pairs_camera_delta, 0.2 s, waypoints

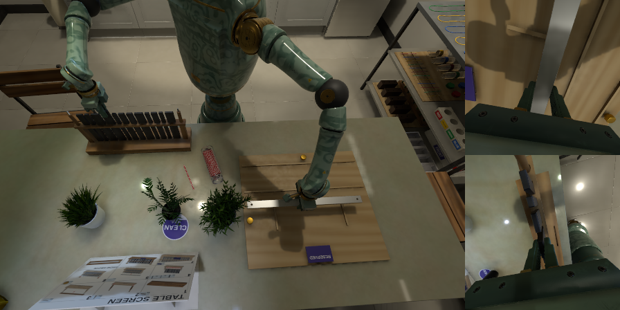R -528 -173 968, -3 49 87, -6 -87 49, 9. L 275 196 969, -1 47 88, -6 -88 47, 30. Base. Camera 1013, 2 -48 -88

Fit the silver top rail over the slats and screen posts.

R: position x=-1 y=+1 z=+4 rotation rx=+0.2 ry=-0.4 rz=+0.3 grip=-9 | L: position x=+0 y=-20 z=-3 rotation rx=+0.0 ry=+0.2 rz=-0.1 grip=-29
